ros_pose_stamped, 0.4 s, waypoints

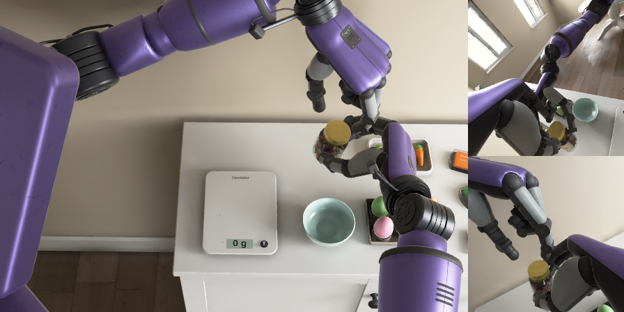R 865 -6 140, -15 80 -58, 98 18 0, 57, tips 26 42 217, 42 127 219, 11 124 218, -17 74 98, -39 73 89. L 865 2 250, -2 1 -100, -17 99 2, 43, tips 26 -34 217, 26 -130 219, 11 -76 130, -17 -70 116, -37 -68 105. Camera 105 -477 1405, 38 40 -83, 72 -69 -1
right_pose: {position: {x: 0.8653, y: -0.0061, z: 0.1399}, orientation: {x: -0.571, y: -0.682, z: -0.293, w: 0.351}}
right_gripper: {position: 0.0573}
right_thumb: {thumb_x: 0.0258, thumb_y: 0.0420, thumb_z: 0.2172}
right_index: {index_x: 0.0417, index_y: 0.1270, index_z: 0.2194}
right_middle: {middle_x: 0.0108, middle_y: 0.1242, middle_z: 0.2184}
right_ring: {ring_x: -0.0172, ring_y: 0.0743, ring_z: 0.0981}
right_little: {little_x: -0.0386, little_y: 0.0729, little_z: 0.0891}
left_pose: {position: {x: 0.8646, y: 0.0017, z: 0.2499}, orientation: {x: 0.084, y: -0.996, z: -0.007, w: 0.007}}
left_gripper: {position: 0.0430}
left_thumb: {thumb_x: 0.0261, thumb_y: -0.0337, thumb_z: 0.2174}
left_index: {index_x: 0.0263, index_y: -0.1298, index_z: 0.2190}
left_middle: {middle_x: 0.0108, middle_y: -0.0760, middle_z: 0.1302}
left_ring: {ring_x: -0.0170, ring_y: -0.0704, ring_z: 0.1156}
left_little: {little_x: -0.0374, little_y: -0.0684, little_z: 0.1046}

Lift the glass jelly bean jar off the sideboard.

right_pose: {position: {x: 0.8659, y: -0.0077, z: 0.1404}, orientation: {x: -0.572, y: -0.682, z: -0.293, w: 0.351}}
right_gripper: {position: 0.0424}
right_thumb: {thumb_x: 0.0293, thumb_y: 0.0649, thumb_z: 0.2122}
right_index: {index_x: 0.0402, index_y: 0.1139, index_z: 0.2171}
right_middle: {middle_x: 0.0107, middle_y: 0.1154, middle_z: 0.2156}
right_ring: {ring_x: -0.0174, ring_y: 0.0747, ring_z: 0.0976}
right_little: {little_x: -0.0380, little_y: 0.0729, little_z: 0.0892}
left_pose: {position: {x: 0.8638, y: 0.0018, z: 0.2005}, orientation: {x: 0.087, y: -0.996, z: -0.004, w: -0.003}}
left_thumb: {thumb_x: 0.0265, thumb_y: -0.0333, thumb_z: 0.2174}
left_index: {index_x: 0.0260, index_y: -0.1299, index_z: 0.2190}
left_middle: {middle_x: 0.0108, middle_y: -0.0760, middle_z: 0.1303}
left_ring: {ring_x: -0.0170, ring_y: -0.0704, ring_z: 0.1157}
left_little: {little_x: -0.0371, little_y: -0.0685, little_z: 0.1048}
